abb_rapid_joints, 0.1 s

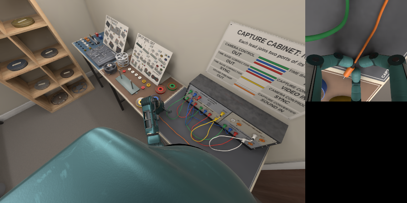R joints -53 14 94 -36 -89 -120, 376 282 858, 0 0 -100, -97 22 0, 15, tips 0 -16 136, 13 8 136, -14 8 136. Torso joints 732. Base. Camera 81 48 1614, 40 37 -84, 68 -73 0
MoveAbsJ [-52.5,13.6,93.9,-35.6,-88.8,-119.9], vmax, fine, tool0;
g_MoveTo 14.8;
Set_thumb [0.0,-15.8,136.2];
Set_index [13.3,7.7,136.2];
Set_middle [-13.8,8.0,136.3];
Set_torso [732.1];
Set_base [0.0,0.0,0.0];

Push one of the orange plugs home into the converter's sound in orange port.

MoveAbsJ [-52.5,13.6,93.9,-35.6,-88.7,-119.9], vmax, fine, tool0;
g_MoveTo 11.1;
Set_thumb [0.0,-17.7,136.2];
Set_index [9.3,5.7,136.2];
Set_middle [-12.3,7.0,136.4];
Set_base [0.1,0.0,0.0];
